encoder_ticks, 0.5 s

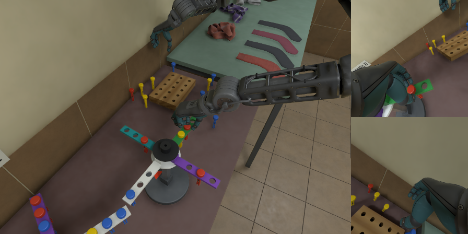R joints -30 12 -28 135 -41 -97 78, 282 -210 248, 0 0 -100, 57 -82 0, 60, tips 15 9 124, 21 84 125, 4 84 125, -12 85 122. L joints 31 73 -72 115 62 -26 -6, 398 253 219, 1 -1 -100, -65 76 -1, 28, tips 15 -26 124, 24 -69 125, 6 -69 125, -10 -42 56. Torso joints 572. Base. Camera 669 667 797, -32 -59 -74, -89 46 2
1711,2190,1734,3582,1586,944,2931,60,15,9,124,21,84,125,4,84,125,-12,85,122,2406,2880,1233,3353,2751,1758,1981,28,15,-26,124,24,-69,125,6,-69,125,-10,-42,56,572,0,0,2048

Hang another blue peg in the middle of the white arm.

1711,2190,1734,3582,1586,944,2931,60,15,9,124,21,84,125,4,85,125,-13,85,122,2406,2880,1233,3353,2751,1758,1981,31,15,-24,124,24,-70,125,6,-69,125,-10,-40,65,572,0,0,2048
